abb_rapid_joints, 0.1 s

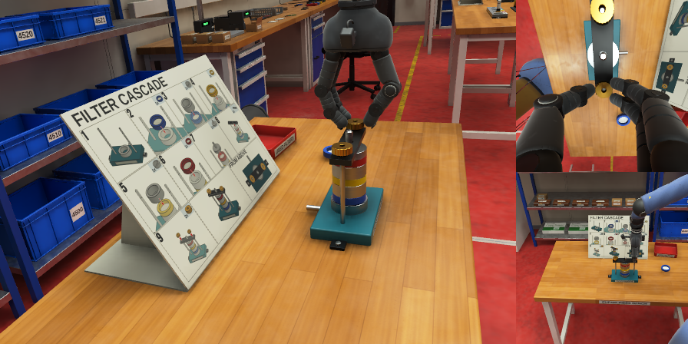R joints 131 20 -139 105 -49 28 -156, 769 -132 1014, 0 1 -100, 81 -58 0, 25, tips 0 -23 177, 15 23 178, -15 25 179. Torso joints 657. Base. Camera 1040 574 1254, -11 -90 -41, -98 16 -9
MoveAbsJ [130.7,20.4,-139.3,105.4,-49.0,28.3,-155.8], vmax, fine, tool0;
g_MoveTo 24.7;
Set_thumb [0.0,-23.4,176.8];
Set_index [15.2,22.8,178.5];
Set_middle [-15.2,24.8,178.7];
Set_torso [657.1];
Set_base [0.0,0.0,0.0];

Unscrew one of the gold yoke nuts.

MoveAbsJ [127.7,22.8,-133.8,104.8,-55.4,26.4,-132.1], vmax, fine, tool0;
g_MoveTo 31.3;
Set_thumb [0.0,-27.5,176.9];
Set_index [15.2,26.5,178.5];
Set_middle [-15.2,26.8,178.7];
Set_base [0.1,0.0,0.0];
